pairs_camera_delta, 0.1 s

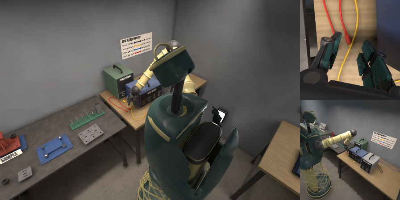R -196 25 1527, -30 51 80, 90 -11 41, 44. Base. Camera 1124, 1 -77 -64

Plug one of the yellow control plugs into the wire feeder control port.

position x=+32 y=+24 z=-27 rotation rx=-5.3 ry=+7.5 rz=+10.0 grip=+4 | base forward=+0 left=+0 turn_left=+0.0
